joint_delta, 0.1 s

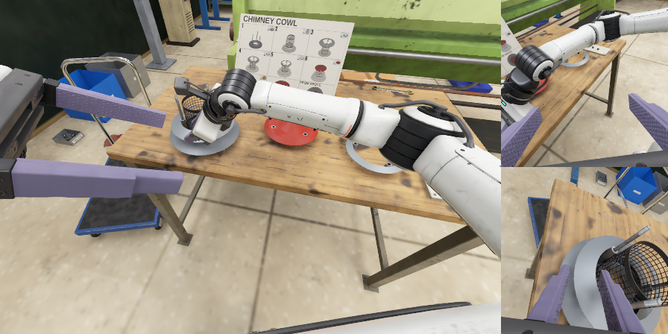R joints 76 14 -80 83 -125 55 1, 616 94 104, 52 48 -71, 85 -41 34, 43. L joints 44 39 -6 135 -80 90 4, 348 79 298, 20 -83 -52, -95 -29 8, 128. Torso joints 370. Base. Camera 147 -10 476, 64 -8 -76, -13 -99 0

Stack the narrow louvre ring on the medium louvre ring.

R518522511559506538527500 L501500500500500500501500 B500500500
